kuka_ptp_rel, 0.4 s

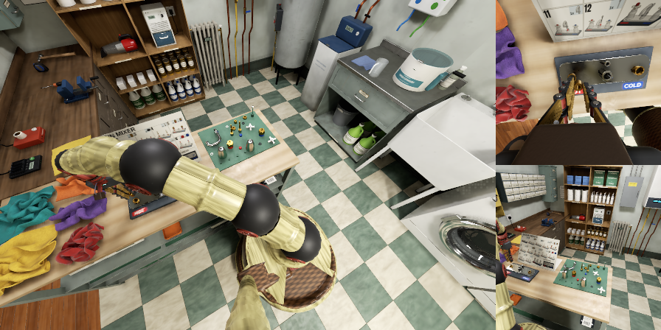R joints -51 41 15 63 0 61 51, 497 577 131, 0 -1 -100, 0 -100 1, 18. Torso joints 245. Base. Camera 39 175 859, 46 -19 -86, -38 -93 1

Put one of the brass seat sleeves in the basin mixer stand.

PTP_REL {A1 -0.89, A2 1.47, A3 -0.69, A4 -1.81, A5 -0.07, A6 1.11, A7 0.92}
GRIP(9.9)
